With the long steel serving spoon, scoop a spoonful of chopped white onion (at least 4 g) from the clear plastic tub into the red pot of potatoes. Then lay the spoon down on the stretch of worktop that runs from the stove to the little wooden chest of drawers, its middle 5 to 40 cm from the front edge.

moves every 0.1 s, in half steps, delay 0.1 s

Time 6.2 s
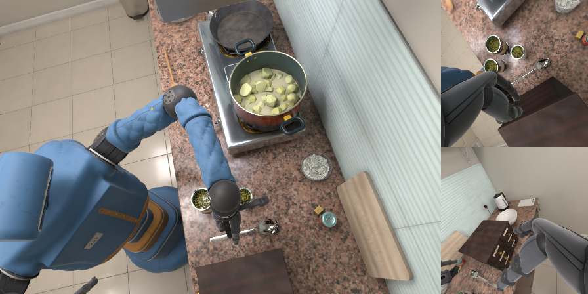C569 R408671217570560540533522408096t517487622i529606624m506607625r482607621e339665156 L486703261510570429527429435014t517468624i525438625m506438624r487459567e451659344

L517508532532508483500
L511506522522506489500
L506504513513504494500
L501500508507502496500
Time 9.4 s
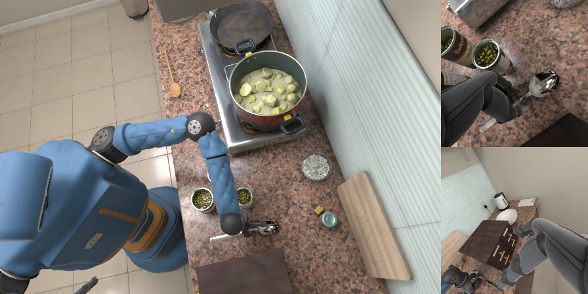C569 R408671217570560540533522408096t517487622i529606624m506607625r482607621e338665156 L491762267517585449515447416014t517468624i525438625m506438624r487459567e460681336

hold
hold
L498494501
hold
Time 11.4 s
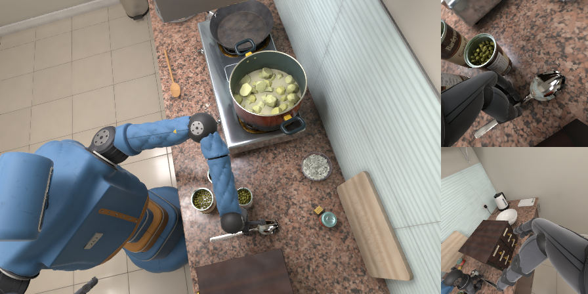C569 R408671217570560540533522408096t517487622i529606624m506607625r482607621e339665156 L491768268517585450515447417014t517468624i525438625m506438624r487459567e461685337

L498496501
hold
Lm500499501
hold
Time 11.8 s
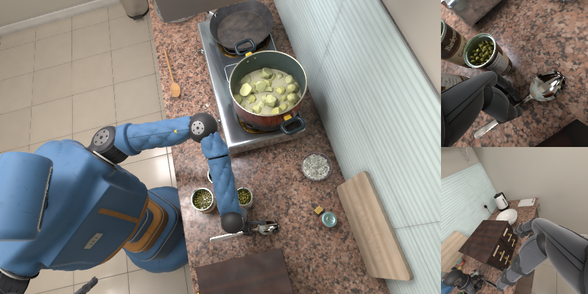C569 R408671217570560540533522408096t517487622i529606624m506607625r482607621e339665156 L491768268517585450515447416013t517468624i525438625m506438624r487459567e461686337

hold
hold
hold
L497498499
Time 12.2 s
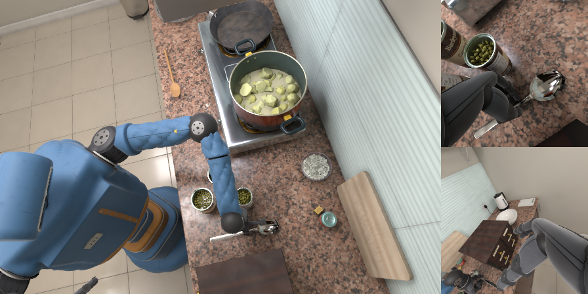C569 R408671217570560540533522408096t517487622i529606624m506607625r482607621e338665156 L491768268517585450515447416014t517468624i525438625m506438625r487459567e461686337

L496496495
L496496493
L496498495
hold
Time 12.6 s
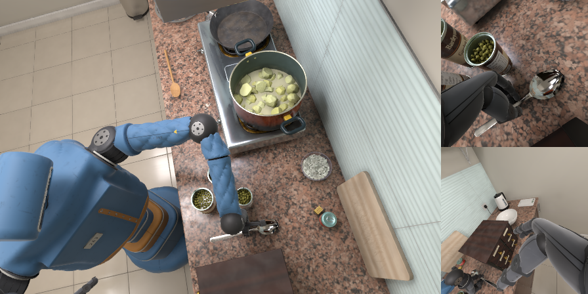C569 R408671217570560540533522408096t517487622i529606624m506607625r482607621e338665156 L491768267517585450515447417014t517468624i525438625m506438625r487459567e461686336

hold
Lt500496500i500503500m500504500
Lt500494500i500505500m500506500
Lt500494500
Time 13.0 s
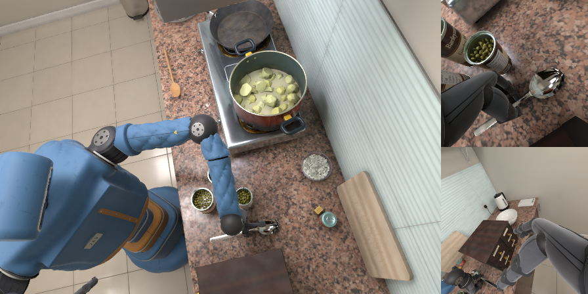C569 R408671217570560540533522408096t517487622i529606624m506607625r482607621e338665156 L490768267517585450515447417013t517468624i525439625m506439625r487459567e461686336

Lt500494500i500505500m500506500
Lt500499499i500505500m500501499
Li500505500
L498498501t501493498i500501499m500503498
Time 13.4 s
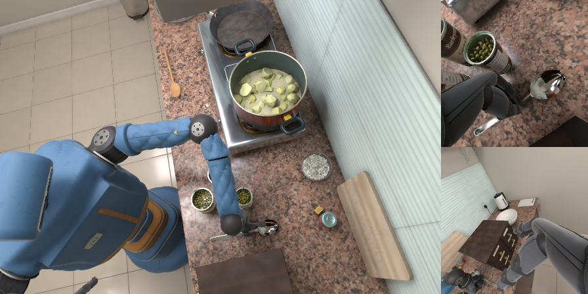C569 R408671217570560540533522408096t517487622i529606624m506607625r482607621e338665156 L490768267517585449515447417004t516464625i524444625m506443626r487459567e461686336

Lt501489497i500502498m500506498r500500497
Lt501488497
Li500503499r500500497
Lr500500497
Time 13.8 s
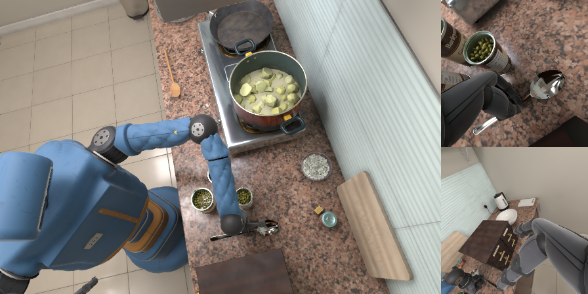C569 R408671217570560540533522408096t517487622i529606624m506607625r482607621e338665156 L490768267517585449515447417001t516462624i524445624m506444625r487459565e461686336

Lt501491498m500506498r500500497
Lr500500497
Lt502487496i500505498m500507497r500500497
Lt504476490i499510496m500512494r500499498
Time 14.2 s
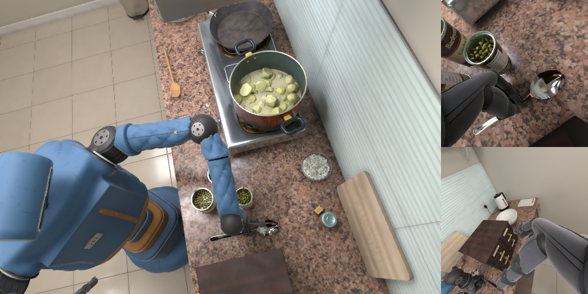C569 R408671217570560540533522408096t517487622i529606624m506607625r482607621e338665156 L491768267517585449515447417001t516462624i524445624m506444625r487459561e461686336

L498496501t506464481i499517492m500518489r500499498
L498494501t506463480i499517492m500519489
L497494503i499517492m500519489r500499498
L499492503
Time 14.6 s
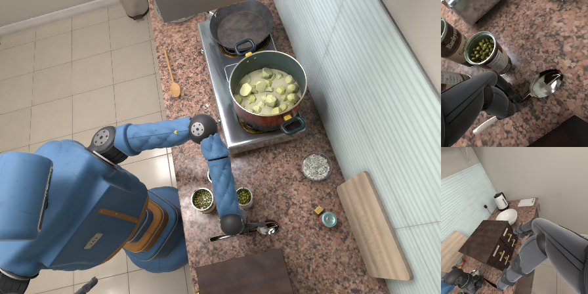C569 R408671217570560540533522408096t517487622i529606624m506607625r482607621e338665156 L490767267517585449515447417000t516459623i524446624m506445625r487458558e461685336

L498488501
L497480499r500499499
L498474501
L498474501
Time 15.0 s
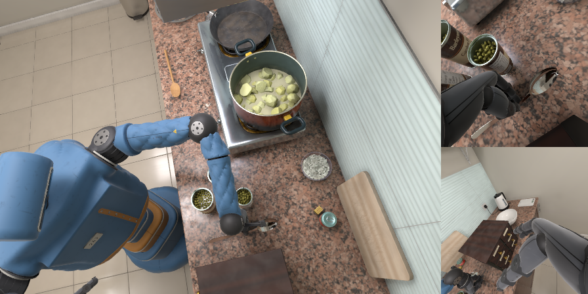C569 R408671217570560540533522408096t517487622i529606624m506607625r482607621e338665156 L490765267517585450515447417000t516459623i524447624m506447624r486457557e461685336

L498480501
L498488501t507465481i499518491m500516491
hold
hold
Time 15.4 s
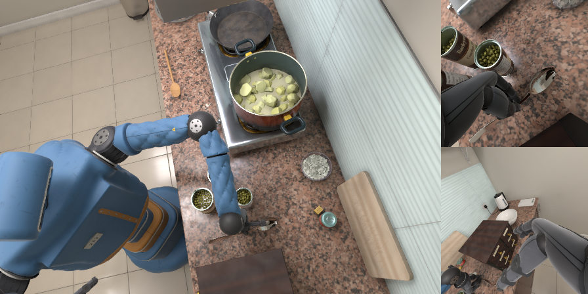C569 R408671217570560540533522408096t517487622i529606624m506607625r482607621e338665156 L490762267517585450515447417000t516459623i524446624m506447624r486457556e461683337

L498486501
L498472501
L496452501
L496438501
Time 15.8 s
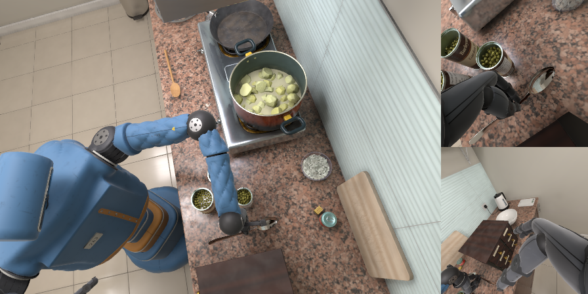C569 R408671217570560540533522408096t517487622i529606624m506607625r482607621e338665156 L491759267517585449515447417000t516459623i524446624m506448624r486457556e461682337

L501426504499496498500e490466503
L505422509497492497500
L513428521491482497500
L524438534484472495500m500515492
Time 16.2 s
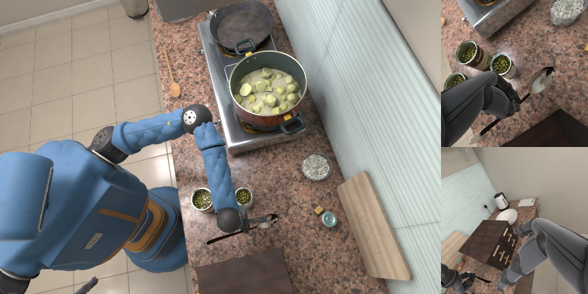C569 R408671217570560540533522408096t517487622i529606624m506607625r482607621e339665156 L491744268520584449517446418000t516460623i524446624m506448624r486457556e458675340

L534448548479464494500
L541454554477458493500
L543454555474454492500
L543456553474454490500
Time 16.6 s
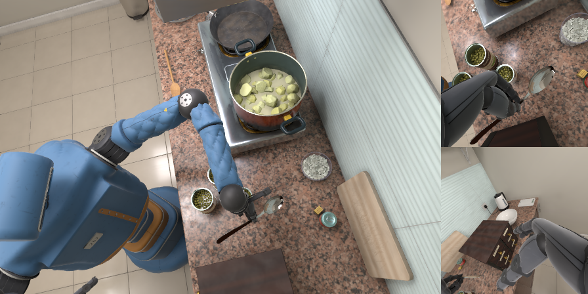C569 R408671217570560540533522408096t517487622i529606624m506607625r482607621e339665156 L499732277537575445534434434000t516459623i524446624m506448624r486457556e455674353

L543458549474454490500e483504550
L542462545475454489500e482500542
L542468539477454487500
L542476533479454486500
